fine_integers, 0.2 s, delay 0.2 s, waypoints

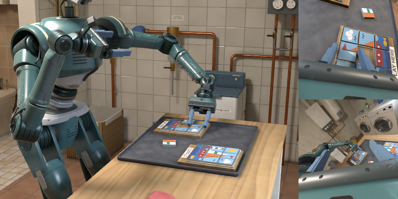R 376 -144 1218, 32 94 -10, 85 -33 -40, 110. L 448 293 838, 17 -75 -64, -97 -23 1, 57. Base. Camera 1295 -1336 1426, -54 80 -26, 83 56 0
37633,-14440,121816,-16451,-7256,-10961,11000,44811,29299,83811,19270,-15096,8908,5712,0,0,0

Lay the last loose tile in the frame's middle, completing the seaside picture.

37638,-14450,121793,-16450,-7254,-10960,11000,44954,29148,84536,19331,-15074,8893,6564,18,36,-6
